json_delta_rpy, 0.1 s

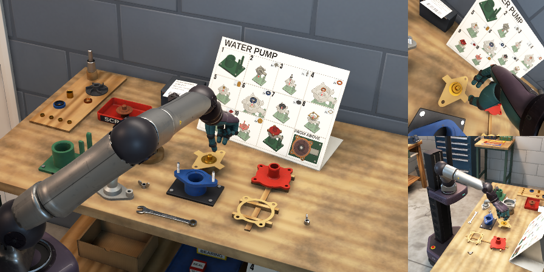R 677 -90 102, 3 -3 -100, 99 16 2, 27, tips 15 26 124, 24 68 125, 6 68 125, -10 40 66, -21 39 59. Base. Camera -594 -1039 1187, 65 51 -56, 63 -78 2

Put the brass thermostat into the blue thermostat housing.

{"arm": {"position": {"x": 0.1, "y": 2.5, "z": 0.0}, "rotation": {"roll": 0.3, "pitch": 0.1, "yaw": 2.0}, "grip": 0.30, "thumb": {"thumb_x": 0.0, "thumb_y": -0.6, "thumb_z": -1.0}, "index": {"index_x": -1.0, "index_y": 0.5, "index_z": 0.0}}}
